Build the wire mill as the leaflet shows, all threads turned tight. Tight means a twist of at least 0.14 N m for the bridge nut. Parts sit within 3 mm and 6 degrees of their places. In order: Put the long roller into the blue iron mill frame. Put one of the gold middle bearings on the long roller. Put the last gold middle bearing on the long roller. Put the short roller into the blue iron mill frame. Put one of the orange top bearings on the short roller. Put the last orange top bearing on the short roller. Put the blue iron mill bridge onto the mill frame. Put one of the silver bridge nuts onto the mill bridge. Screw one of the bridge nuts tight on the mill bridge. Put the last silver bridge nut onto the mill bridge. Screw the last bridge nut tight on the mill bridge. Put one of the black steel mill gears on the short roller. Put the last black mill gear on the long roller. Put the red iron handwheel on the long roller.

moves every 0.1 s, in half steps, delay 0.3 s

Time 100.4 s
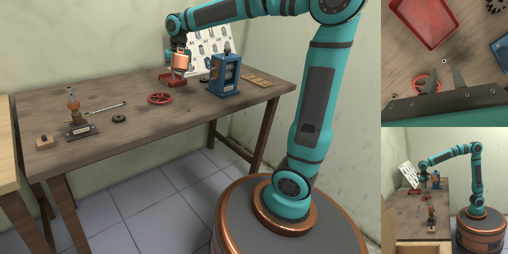C534 R492603493500600500598500519033

hold
hold
hold
hold
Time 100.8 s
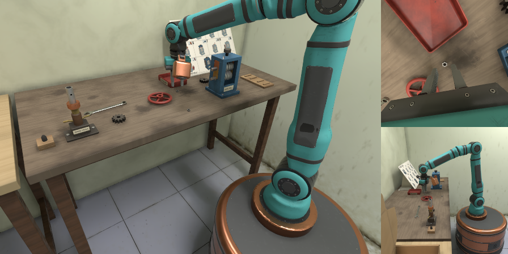C534 R492608493500600500598500522033

R502518502498514500500
R502536504498526498500
R502546504498526498500
R502540502
hold
R502508498
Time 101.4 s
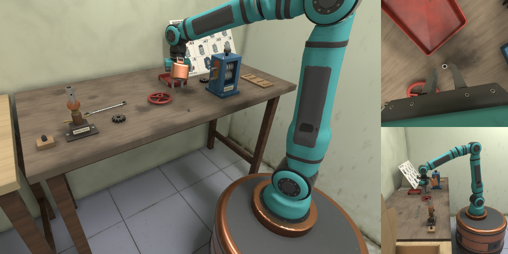C534 R492612494501600500599500512033

hold
R502498498500500502467
hold
hold
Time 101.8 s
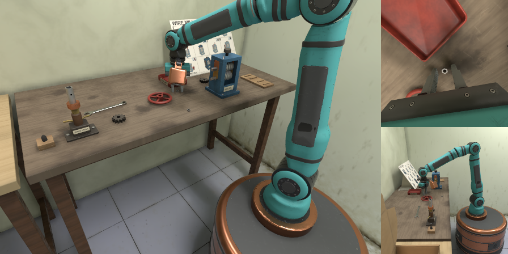C534 R492615494501600499600499509033

hold
hold
hold
R504470498
